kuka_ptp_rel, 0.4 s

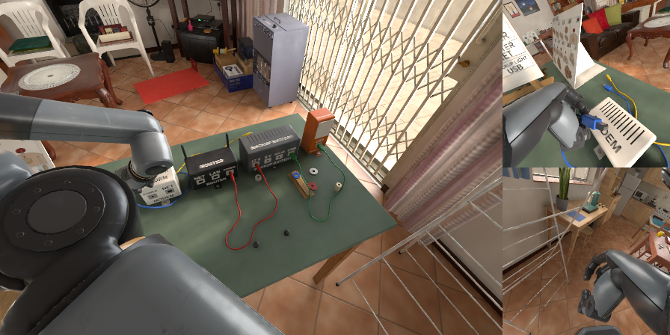R joints 92 85 -79 123 -92 115 -8, 415 -268 284, 28 -2 -96, -40 -91 -9, 7, tips 17 30 107, 25 63 109, 6 44 75, -13 40 67. L joints 83 130 -120 132 -125 82 -14, 235 510 99, 24 17 -96, 69 -72 4, 0, tips 15 -40 104, 24 -42 105, 6 -44 66, -13 -40 59. Torso joints 664. Base. Head 35 50. Camera 114 44 615, 53 37 -77, 57 -82 0

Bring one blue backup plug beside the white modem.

R: PTP_REL {A1 -0.01, A2 -0.06, A3 -0.02, A4 -0.12, A5 -0.03, A6 -0.01, A7 -0.08}
R: GRIP(7.6)
L: PTP_REL {A1 0.05, A2 1.90, A3 1.30, A4 1.54, A5 0.36, A6 1.30, A7 -1.05}
L: SET_middle({middle_x 0.0, middle_y -1.1, middle_z -2.8})
L: SET_ring({ring_x -0.2, ring_y -2.8, ring_z -2.3})
SET_base({forward -0.1, left 0.0, turn_left 0.05})
